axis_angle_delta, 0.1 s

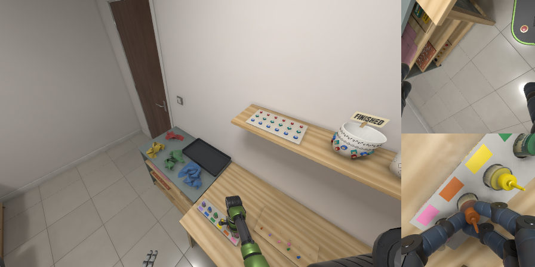R 367 -198 858, 10 0 -100, 99 8 9, 0, tips 0 -9 144, 12 15 146, -12 0 143. L 166 212 1011, 48 -5 -88, -87 8 -48, 126, tips 0 75 145, 12 -74 147, -12 -74 147. Base. Camera 115 -3 1845, 76 -3 -65, -4 -100 0

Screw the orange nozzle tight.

right position: 0.0 0.3 0.0; rotation: 0.01 0.01 -1.00 37.0; gripper: 0.0; thumb: 0.0 1.1 -0.5; index: 0.0 -1.4 -0.5; middle: 0.0 -0.3 -0.1
left position: 0.0 0.0 0.0
base: 0.0 0.0 0.0
